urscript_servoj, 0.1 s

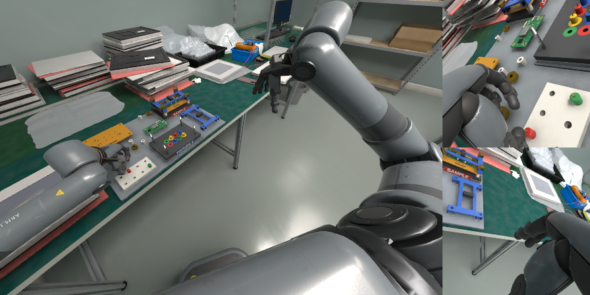R joints 25 71 3 133 67 -97 45, 504 -291 265, 0 0 -100, 100 0 0, 96, tips 17 -13 122, 29 106 123, 6 107 125, -18 107 121. L joints 20 70 -35 130 34 -69 60, 537 235 58, 3 0 -100, -100 1 -3, 12, tips 17 -26 108, 26 -66 109, 6 -44 75, -13 -40 67. Torso joints 525. Base. Camera 124 -22 527, 63 -19 -75, -29 -96 0
servoj([0.4310, 1.2371, 0.0575, 2.3164, 1.1680, -1.6918, 0.7922]) # right
rq_move(0) # right
set_thumb([0.017, -0.013, 0.122]) # right
set_index([0.029, 0.106, 0.123]) # right
set_middle([0.006, 0.107, 0.125]) # right
set_ring([-0.018, 0.107, 0.121]) # right
servoj([0.3515, 1.2290, -0.6115, 2.2657, 0.5947, -1.1967, 1.0478]) # left
rq_move(222) # left
set_thumb([0.017, -0.026, 0.108]) # left
set_index([0.026, -0.066, 0.109]) # left
set_middle([0.006, -0.044, 0.075]) # left
set_ring([-0.013, -0.040, 0.067]) # left
set_torso([0.525])
set_base([0.000, 0.000, 0.0000])

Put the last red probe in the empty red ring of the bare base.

servoj([0.4275, 1.2371, 0.0585, 2.3197, 1.1660, -1.6915, 0.7933]) # right
servoj([0.2960, 1.2162, -0.6363, 2.2418, 0.5278, -1.1445, 1.0536]) # left
set_index([0.025, -0.066, 0.109]) # left
set_middle([0.006, -0.044, 0.074]) # left
set_ring([-0.013, -0.041, 0.067]) # left
set_base([0.000, 0.000, -0.0001])
